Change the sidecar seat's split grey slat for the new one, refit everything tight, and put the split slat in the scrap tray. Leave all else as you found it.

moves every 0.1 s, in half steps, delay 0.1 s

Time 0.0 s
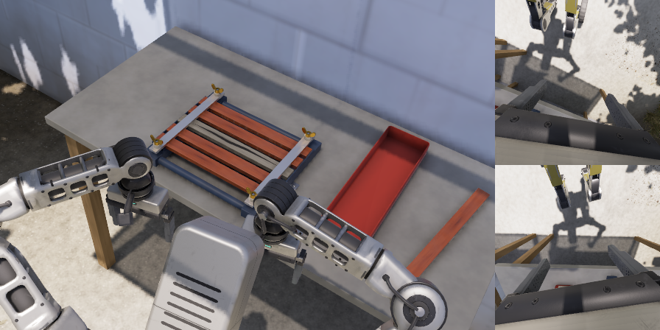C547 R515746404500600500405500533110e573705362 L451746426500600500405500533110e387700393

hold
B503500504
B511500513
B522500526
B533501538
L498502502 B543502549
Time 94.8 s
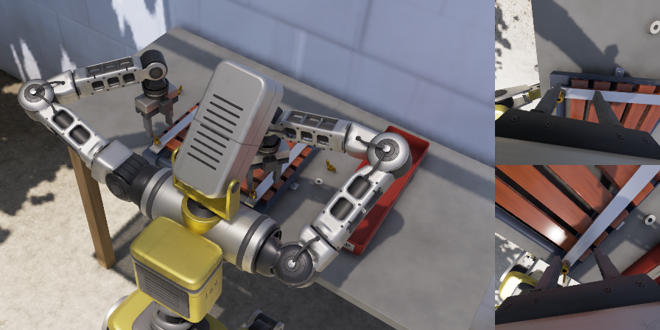C547 R517776489500600500595500532060e579712453 L445776536500600499566501575061e379730510

R531500450500478500500 L552500471500480500500
R505500444500478500500 L533500452500480498500
R475500453500478500500 L501500448500478498500
R451500481500480500500 L468500460500478500500
R439502514500480498500e453484547 L439500484500478500500
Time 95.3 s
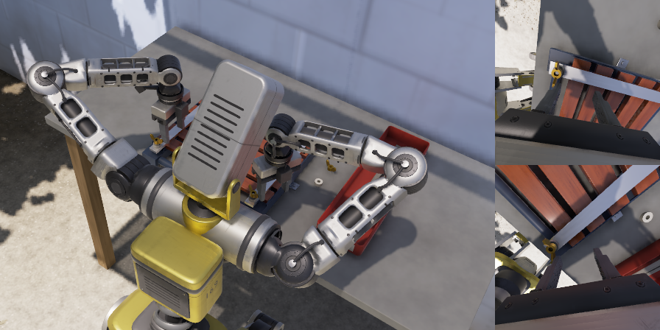C547 R522776479500600500586500551059e585714446 L454776529500600500549500587059e384719510

R442502542500478500500e449492555 L430502510500480500500
R464500562500478500500 L440504536498480500500
R494500564500480502500 L465502552498480502500
R527502548500480500500 L497500552500478502500
R547502521500480500500 L528498540502478502500
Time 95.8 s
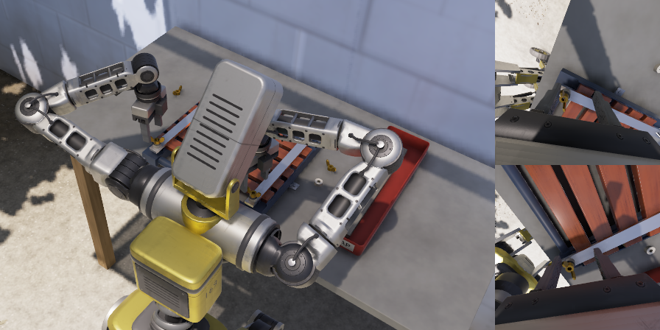C547 R511776490500600500574500567060e575714458 L440776533501600499531500595060e375741509

R555500489502480500500 L553500519502480500500
R546500461502480500500 L560500490500480500500
R521500447500478500500 L544500463500480500500
R489502451498478500500 L513500451500478500500
R454500469500478500500 L475500451500478498500
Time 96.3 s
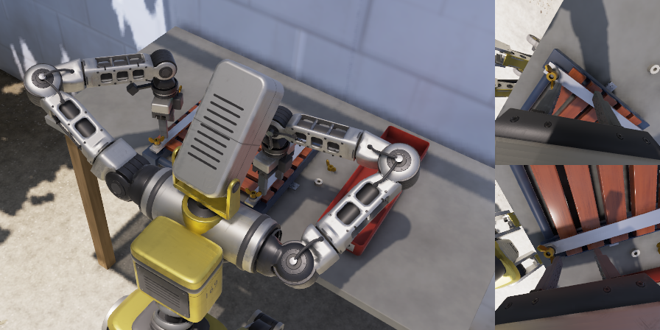C547 R521776486500600500560500580059e585718451 L451776535499600500512500599060e384719509

R441500487500480500500 L454500463500480498500
R450500507498486500500e462488532 L455500483500486498500
R465500520498490500500 L462502500498490500500e476586505
R473500524500492500500 L468502506498492502500e488568509
R475500524500492500500 L470502508500494502500e487500477
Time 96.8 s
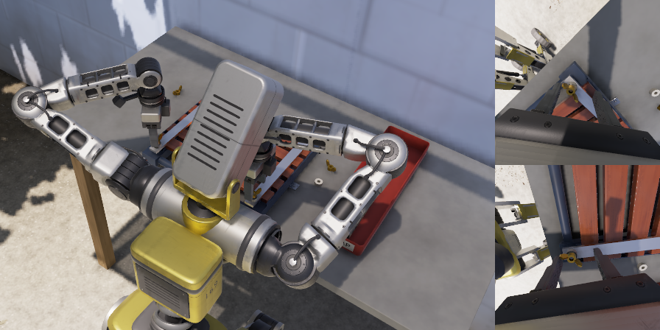C547 R510776484500600500547500588060e577715458 L442776528501600500496500600060e374737507

R484500531500488502500 L471500518500490502500e485444451
R499500544502484502500 L472498538500482500500e494454466
R519502545502482500500 L491500549500480500500e508476502
R538502528500484500500 L519502543500482500500e521464519
R551500507500484500500 L538500530502482500500e533446522
